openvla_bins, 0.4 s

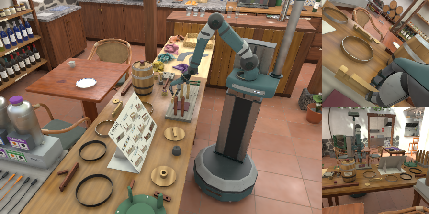R 103 -98 1768, -3 86 51, -94 -20 27, 7, tips 15 35 125, 22 56 126, 4 58 126. Base. Camera 1049, 0 -82 -57

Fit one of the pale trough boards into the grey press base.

128 127 128 128 128 128 0 128 128 128 128 128 128 128 128 128 139 128 128
